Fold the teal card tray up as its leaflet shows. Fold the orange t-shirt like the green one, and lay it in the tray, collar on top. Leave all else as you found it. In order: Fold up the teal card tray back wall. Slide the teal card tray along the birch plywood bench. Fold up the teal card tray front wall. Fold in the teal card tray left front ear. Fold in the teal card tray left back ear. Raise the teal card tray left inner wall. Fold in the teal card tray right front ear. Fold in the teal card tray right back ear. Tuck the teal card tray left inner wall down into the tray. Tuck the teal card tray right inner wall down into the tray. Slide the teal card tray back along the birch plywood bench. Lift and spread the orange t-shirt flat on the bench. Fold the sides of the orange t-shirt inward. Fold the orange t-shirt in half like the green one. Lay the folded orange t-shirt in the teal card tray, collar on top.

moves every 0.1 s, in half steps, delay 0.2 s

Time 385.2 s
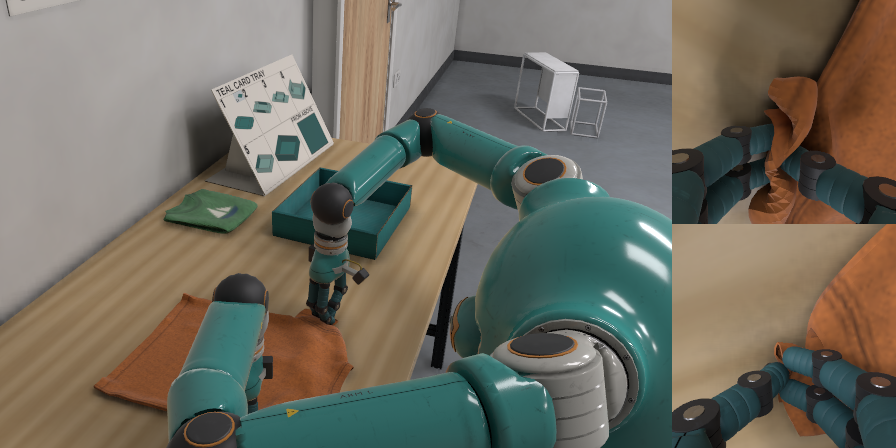C529 R504686491500600500440500420000t500495647i512508647m488503647e552615548 L474687420499600500492500600000t500504640i512491644m488491644e478619346

Rt500528480 Li500520490m500520490
Rt500521485i500485491
Rt500518487m500485491
hold
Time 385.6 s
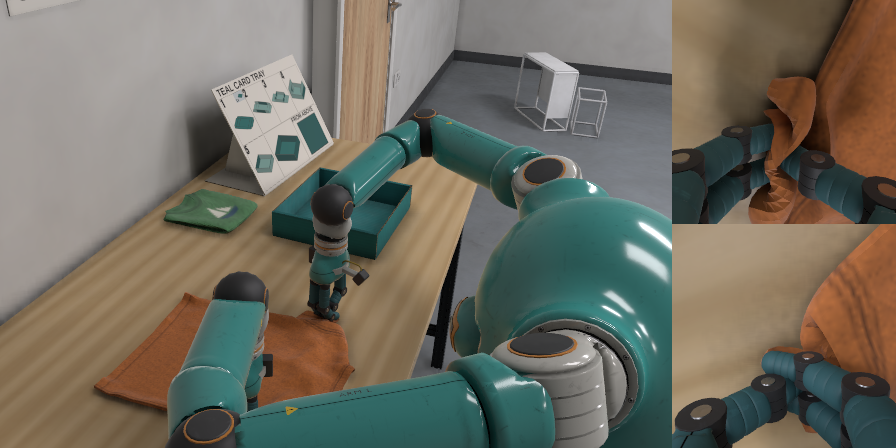C529 R504687491500600500440500420000t500507640i512494641m488496642e552615548 L474687421499600500492500600000t500504641i512491645m488491645e478619347

Rt500518486i500486492m500483490
Rt500517487
hold
hold
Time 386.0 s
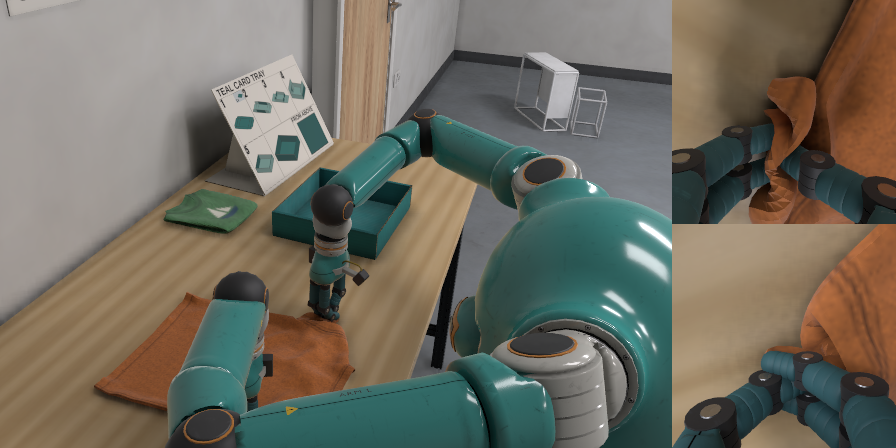C529 R504687491500600500440500420000t500509639i512494642m488495643e552615548 L474687421499600500492500600000t500504641i512492645m488492645e478619347

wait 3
R500506500
R500510502
R499510508i500486492
R500506518t500516488
R499506524
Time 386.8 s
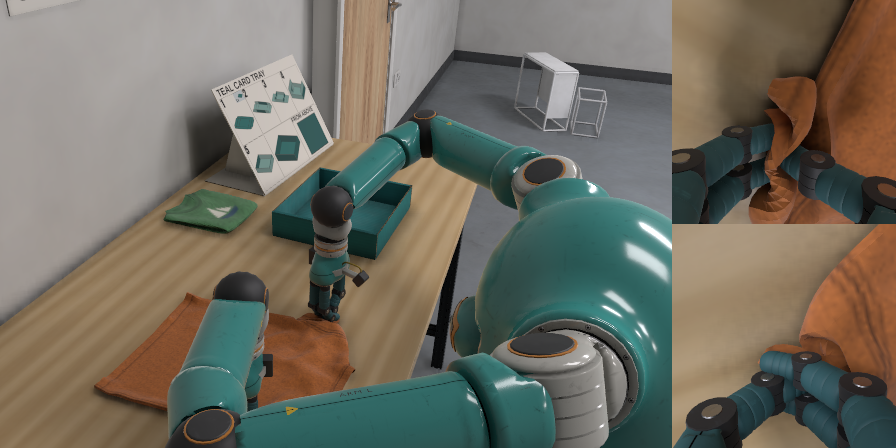C529 R504687491500600500440500420000t500510639i512494642m488495642e552615548 L474687421499600500492500600000t500504641i512492645m488492645e478619347

R499506524
R499506522
R501506522
R501506524
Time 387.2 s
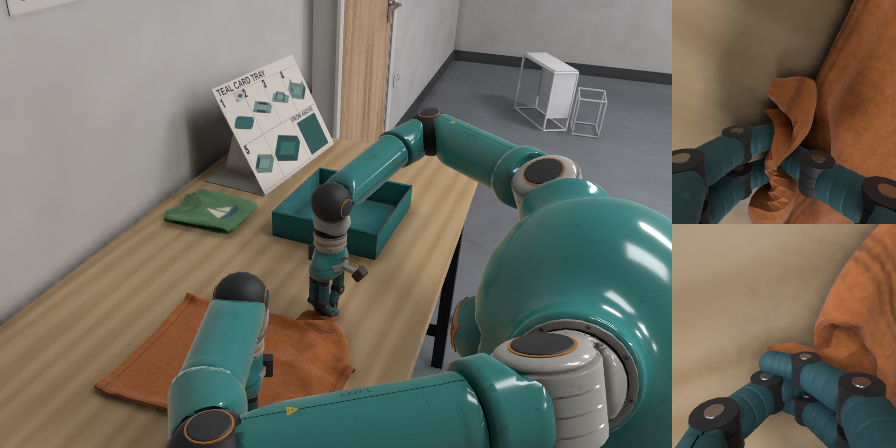C529 R504687495500600500440500420000t500510639i512493642m488494642e554615550 L474687421499600500492500600000t500504641i512492645m488492645e478619347

R499506524
R499506524
R499506522
R500506514
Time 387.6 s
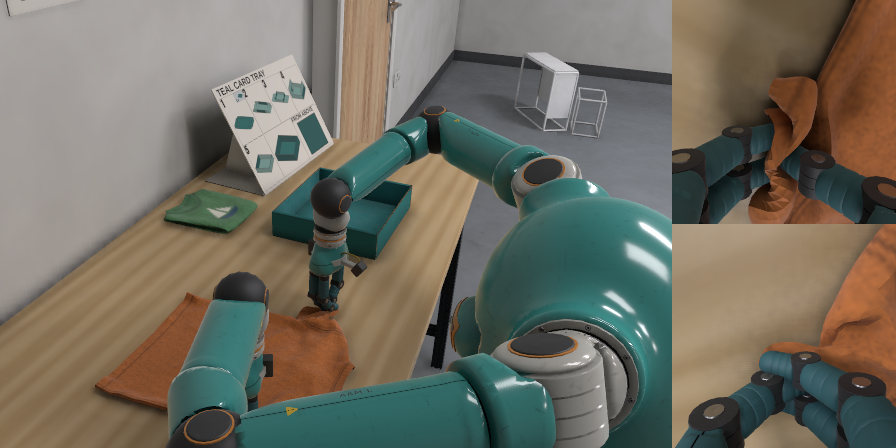C529 R504687500500600500440500420000t500510639i512494642m488494642e557614551 L474687421499600500492500600000t500504641i512492645m488492645e478619347

hold
R501506504
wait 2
L500490500500502500500
L500478502500504500500
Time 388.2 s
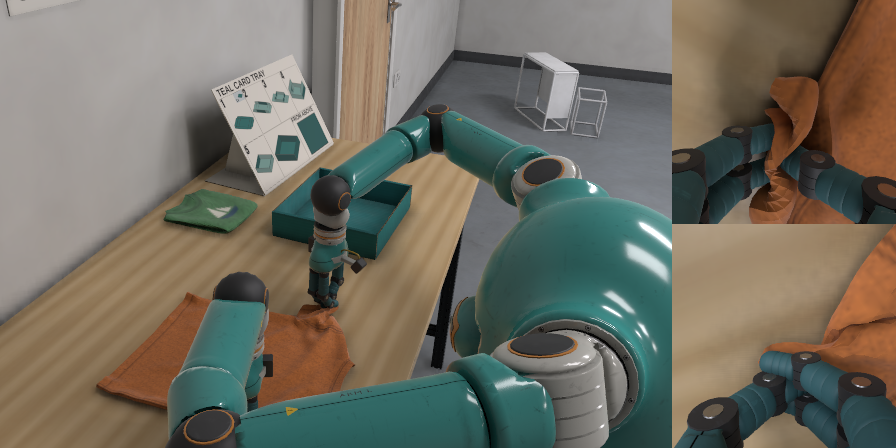C529 R504687502500600500440500420000t500511639i512494642m488494642e558614552 L474687421499600500492500600000t500504641i512492645m488492645e478619347

L501466506500510500500
L504462513498516500500
L506458519498520500500
L507460525500522500500
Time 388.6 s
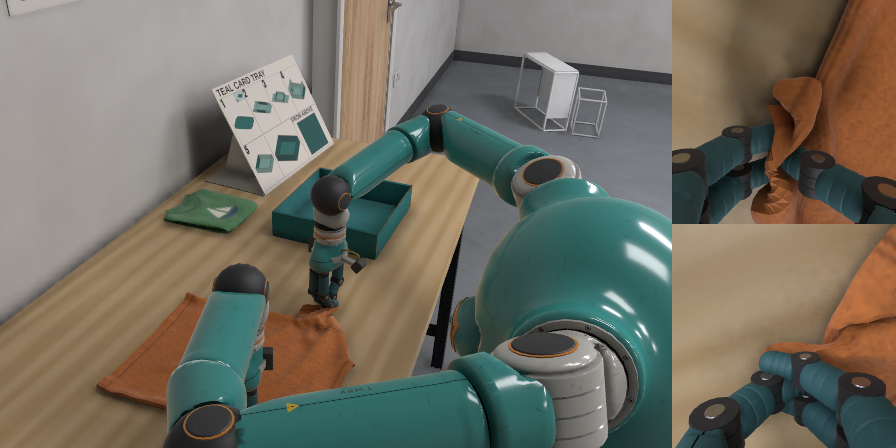C529 R504687502500600500440500420000t500510639i512493642m488494642e558614552 L474682421499600500496500600000t500504641i512492645m488492645e478616347

L510464534500526500500
L513468538498528500500
L513474542500528500500
L512482546500526500500
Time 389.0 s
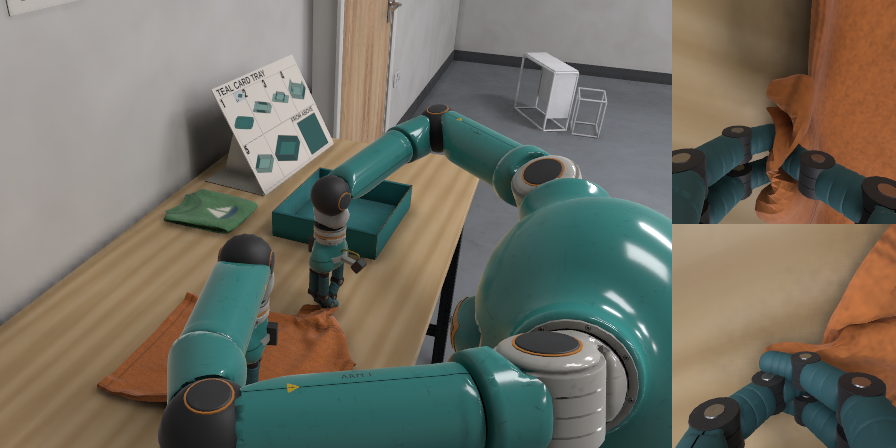C529 R504687502500600500440500420000t500510639i512493642m488494642e558614552 L476674427499600500512500599000t500504641i512492645m488492645e477613352

L514494548500526500500
L514504548500528500500
L514514546500528500500
L513522542500526500500
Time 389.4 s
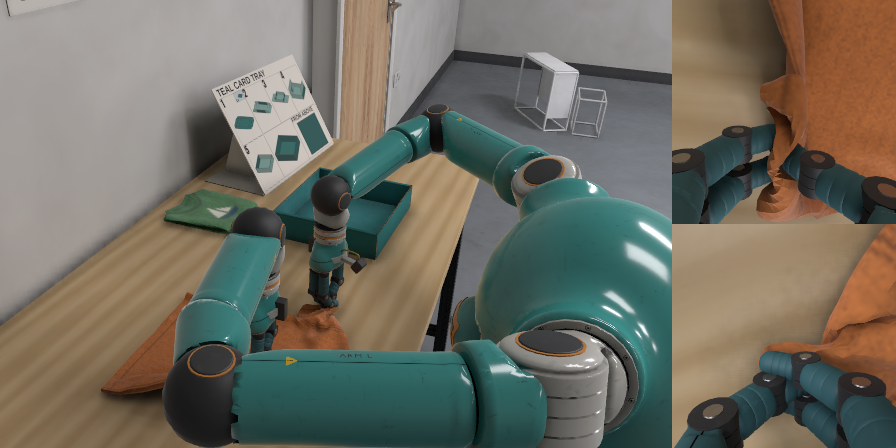C529 R504687502500600500440500420000t500511639i512494642m488494642e558614552 L479670436499600500532500595000t500504641i512492645m488492645e476611362

L509530538500526500500
L510534534500524500500e502512533
L508534527500520500500
L505532521500518500500
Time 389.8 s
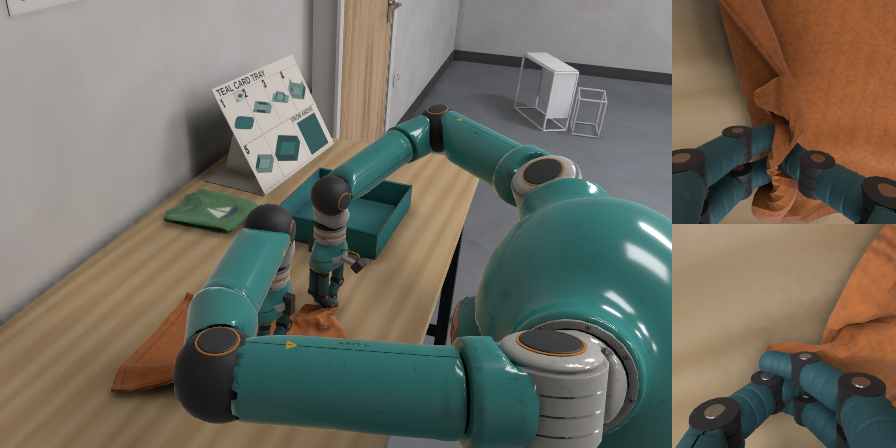C529 R504687502500600500440500420000t500510639i512493642m488494642e558614552 L481674445499600500551500586000t500504641i512492645m488492645e476614371

L502528512500514500500
L501522506
L499514504502502500500
hold
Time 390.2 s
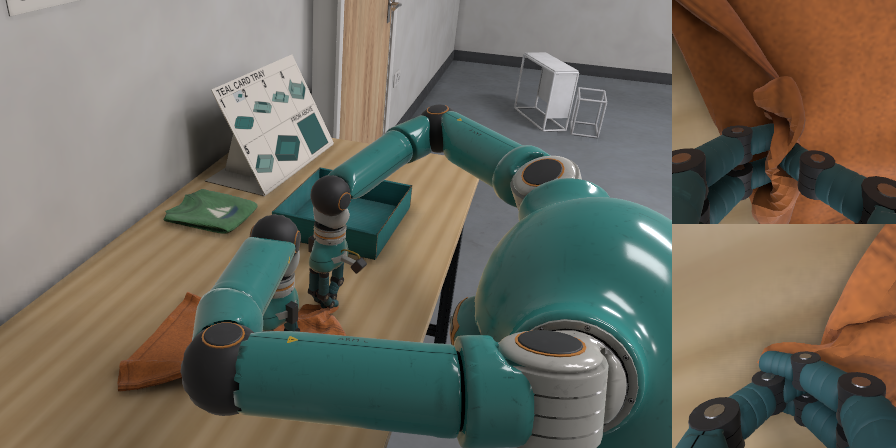C529 R504687502500600500440500420000t500510639i512493642m488494642e558614552 L483681450499600500562501578000t500504641i512492645m488492645e477617376

hold
hold
hold
R500492502t500513490i500489493m500487492 L499502496
R500480502500498500500t500505497i500497499m500496498 L497502492
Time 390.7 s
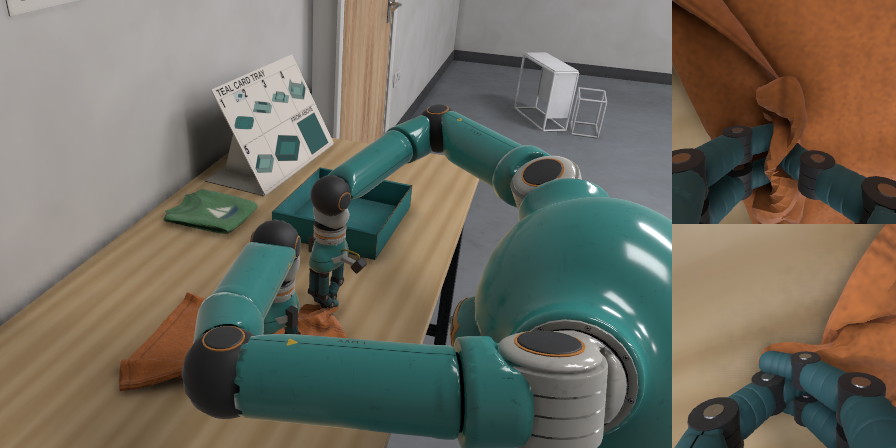C529 R504687502500600500440500420000t500510639i512493642m488494642e558614552 L483683451499600501563500578000t500504641i512492645m488492645e477618376

R498476498500490500500t500486504i500515504m500514503 L497502492
R499480494500480500500t500484506i500511504m500511504e496484497 L499502492
R499484492500476500500t500479506i500518504m500517504 L499506494
R499484492500476500500t500484507i500510504m500509504 L498508498
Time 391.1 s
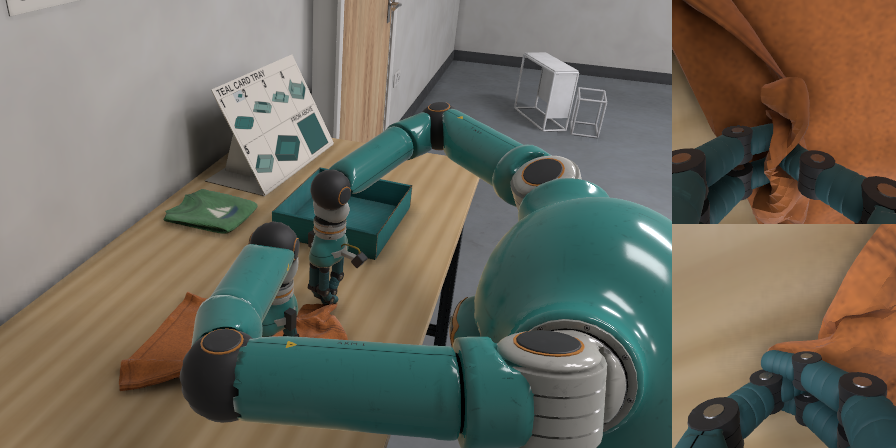C529 R504684502500600500442500418000t500509640i512496643m488496643e559612552 L482683449499600501563500578000t500504641i512492645m488492645e477618375

R499486492500476500500t500479506i500519505m500518504 L500510500498500500500
R497486492500476500500t500483508i500511506m500511505 L500508500
R499486492500474500500t500474509i500520506m500519505
R499484494500474500500t500483507i500513506m500512506
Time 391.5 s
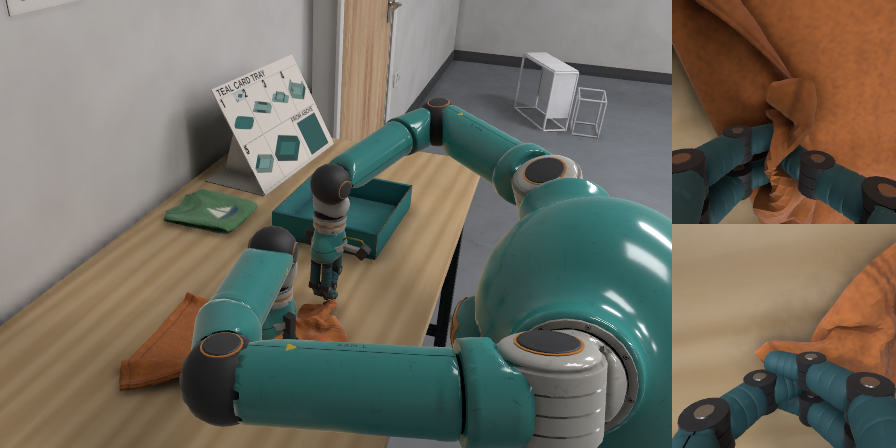C529 R503681500500600500458500409000t500506638i512496641m488497642e558610551 L482685448499600500563500578000t500504641i512492645m488492645e477619375

R499484494500476500500t500477507i500522506m500521506
R497486492500476498500t500483506i500513506m500512506
R497486492500476498500t500478507i500522506m500521506
R499486494500478500500t500471506i500529506m500529506
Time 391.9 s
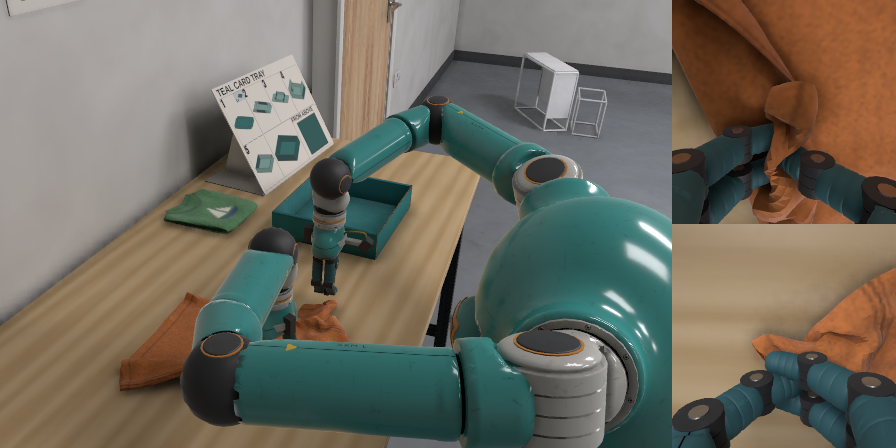C529 R503677498499600500476500403000t500504638i512497641m488498642e557609551 L482685448499600500563501578000t500504641i512492645m488492645e477619375

R501490496500486500500t500463507i500536507
hold
Rt500473506m500527505
hold
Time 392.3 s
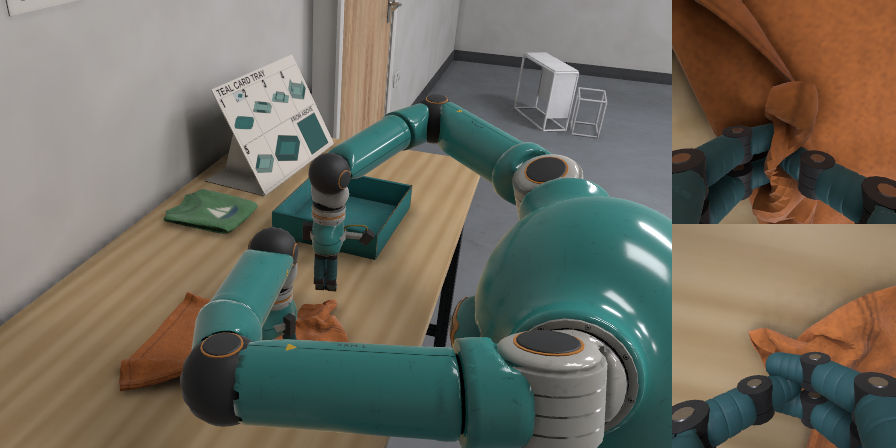C529 R503674497500600500491500400000t500494639i512507642m488505642e556608550 L482685448499600500563501578000t500504641i512492645m488492645e477619375

Rt500498500i500502499m500507500
Rm500502500
Rt500501500
Ri500499500
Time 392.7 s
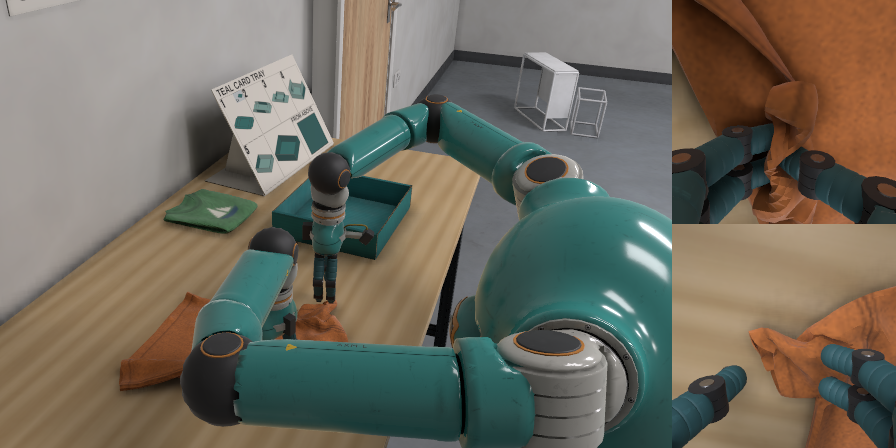C529 R503674497500600500491500400047t500467645i512532647m488531647e556608550 L482685448499600500563501578000t500504641i512492645m488492645e477619375

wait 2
R495512495498494500500t500501500i500499500m500498499
R491524493498486500500t500510498i500492498m500491498
R489530490500484500500t500502501i500499500m500499500
R489528492502486500500t500509499i500492499m500492499
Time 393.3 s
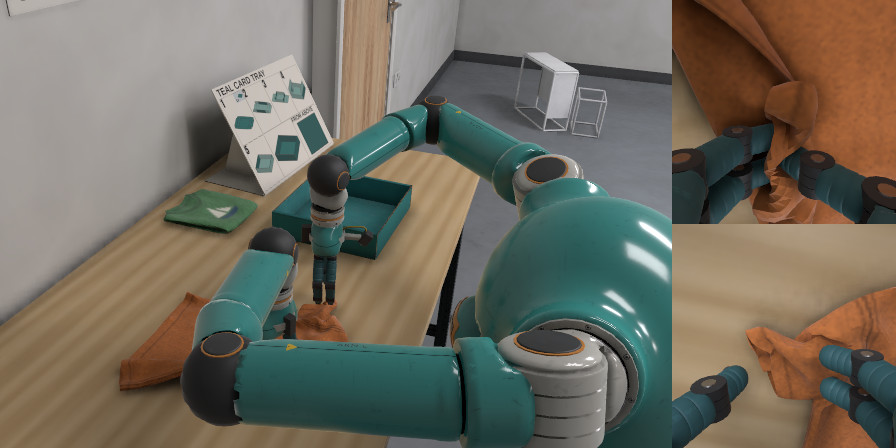C529 R502676496500600500494500400044t500469645i512530647m488530647e555609550 L482685448499600500563501578000t500504641i512492645m488492645e477619375

R489528492500486500500t500500501i500498501m500499501
R489528492500486500500t500509498i500493499m500493499
R493522493500490500500t500499501i500501501m500501501
R498516498t500498501
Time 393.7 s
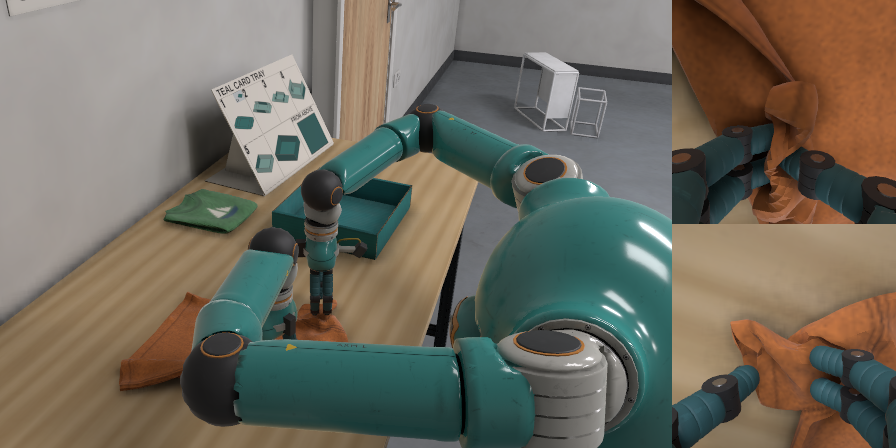C529 R500682495500600500506500400032t500475645i512524646m488524646e552613548 L482685448499600500563501578000t500504641i512492645m488492645e477619375

R500516500m500502501e500500500
R502514500i500501500m500501500
R500508500
hold
